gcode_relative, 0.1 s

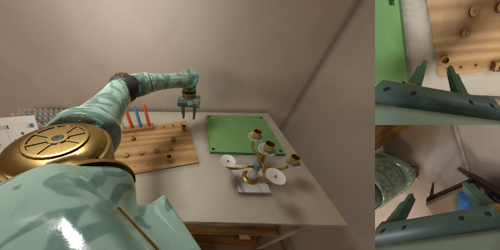R 304 -399 772, 0 0 -100, 58 -82 0, 110. L 505 518 933, -1 0 -100, -65 76 1, 46. Base. Head 50 41. Camera 117 65 1389, 48 58 -66, 77 -64 0

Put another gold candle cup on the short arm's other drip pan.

T2 G91 G1 X-4.0 Y7.1 Z-9.1 A0.2 B-0.1 C1.5 S46.4
